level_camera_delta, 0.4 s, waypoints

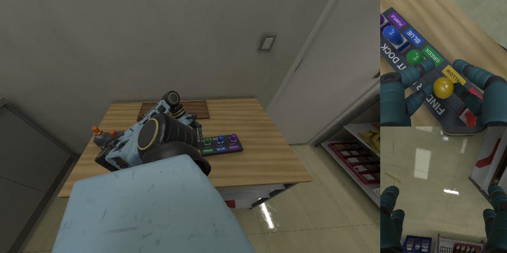R 396 344 -157, 0 100 0, -27 0 96, 112, tips 19 -66 131, 19 66 131, -19 66 131, -19 -66 131. L 27 501 385, 52 77 -38, -59 0 -80, 23, tips 19 20 131, 19 -19 131, -19 -20 131, -19 20 131. Base. Head 74 47. Camera 618, 0 73 68, 100 0 0

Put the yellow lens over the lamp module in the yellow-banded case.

L499511500500500500501t500500500i500500500m500506498r500494499 B500500500 E499500
